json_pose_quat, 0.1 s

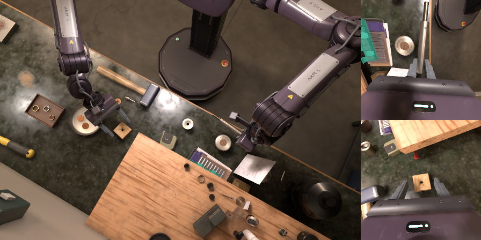R 664 -15 45, 22 64 -73, 95 -32 0, 68. L 480 394 87, -2 -11 -99, -99 13 0, 18. Camera 682 252 949, -16 -9 -98, -48 87 0
{"right": {"position": [0.664, -0.015, 0.045], "rotation": [0.212, -0.755, -0.544, -0.298], "gripper": 0.068}, "left": {"position": [0.480, 0.394, 0.087], "rotation": [0.041, 0.658, -0.751, 0.035], "gripper": 0.018}}

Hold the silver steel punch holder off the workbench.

{"right": {"position": [0.661, -0.012, 0.050], "rotation": [0.172, -0.818, -0.444, -0.322]}, "left": {"position": [0.480, 0.394, 0.088], "rotation": [0.042, 0.658, -0.751, 0.036], "gripper": 0.000}}
